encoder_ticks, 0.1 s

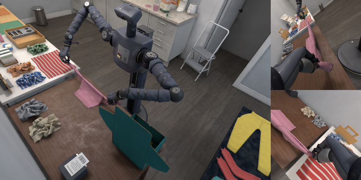R joints 20 114 -52 121 123 -19 -26, 376 -426 147, -3 10 -99, 94 33 0, 0, tips 15 40 125, 22 53 126, 2 50 125, -13 47 121, -28 49 109. L joints 84 72 -101 129 101 -47 -35, 351 178 125, -6 0 -100, -12 99 0, 0, tips 14 -41 125, 22 -51 126, 4 -50 127, -11 -42 119, -28 -49 110. Torso joints 704. Base. Camera 877 757 1057, -56 -43 -71, -69 72 11
2276,3346,1458,3420,3442,1834,1756,0,15,40,125,22,53,126,2,50,125,-13,47,121,-28,49,109,3006,2864,894,3513,3202,1510,1648,0,14,-41,125,22,-51,126,4,-50,127,-11,-42,119,-28,-49,110,704,0,0,2048

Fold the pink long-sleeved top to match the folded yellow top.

2275,3336,1468,3409,3442,1822,1755,0,21,84,99,18,25,113,5,40,119,-13,47,121,-28,49,109,3005,2859,896,3504,3205,1509,1641,0,21,-83,99,18,-24,112,5,-36,118,-11,-42,119,-28,-50,109,704,0,0,2048
